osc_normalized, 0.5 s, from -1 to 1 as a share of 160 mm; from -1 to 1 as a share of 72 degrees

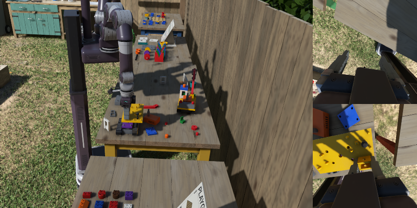R 98 -507 927, 0 1 -100, -26 -97 -1, 36. L 207 514 1071, 0 0 -100, 0 -100 0, 94. Base. Camera -118 -1798 1677, 25 85 -46, 96 -26 4

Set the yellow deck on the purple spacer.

[-0.022, -0.034, -0.058, 0.002, -0.002, -0.005, 1.00, -0.001, 0.001, 0.000, 0.000, 0.000, 0.000, -1.00, 0.000, 0.000, 0.000]
